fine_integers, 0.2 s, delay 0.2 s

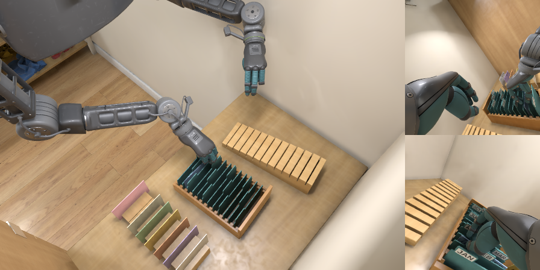R 323 94 115, 13 2 -99, 99 6 13, 7, tips 15 36 124, 24 58 125, 6 57 125, -10 41 62. L 331 287 292, 35 -37 -86, -60 62 -51, 8, tips 15 -35 124, 24 -58 125, 6 -58 125, -10 -40 66. Base. Camera 693 -222 1063, -40 33 -86, 71 70 -7
32298,9372,11520,20916,22343,1601,665,1518,3583,12401,2376,5773,12487,650,5722,12481,-1010,4121,6212,33108,28724,29227,-10766,26518,-7307,810,1475,-3529,12411,2390,-5829,12495,643,-5849,12498,-976,-3990,6572,0,0,0

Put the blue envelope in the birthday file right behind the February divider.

32289,9382,14163,20917,22341,1602,891,1522,3559,12400,2376,5872,12487,648,6028,12572,-1010,4052,6474,33118,28725,29258,-10766,26516,-7311,810,1485,-3512,12414,2384,-5800,12490,644,-5802,12491,-978,-3989,6582,-17,0,0
